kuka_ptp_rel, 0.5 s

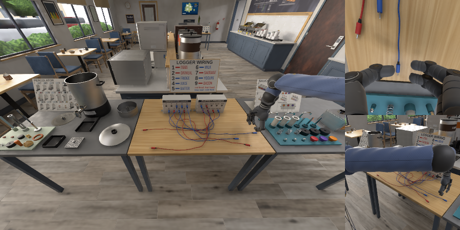R joints 104 60 -120 86 -73 6 113, 777 -607 66, 1 -3 -100, 100 3 1, 30, tips 0 -27 159, 15 26 160, -15 25 160. Torso joints 684. Base. Camera 141 -9 710, 77 1 -64, 0 -100 -1

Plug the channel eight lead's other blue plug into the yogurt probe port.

PTP_REL {A1 -2.19, A2 1.09, A3 0.00, A4 -0.59, A5 2.00, A6 -1.03, A7 -0.89}
GRIP(30.4)
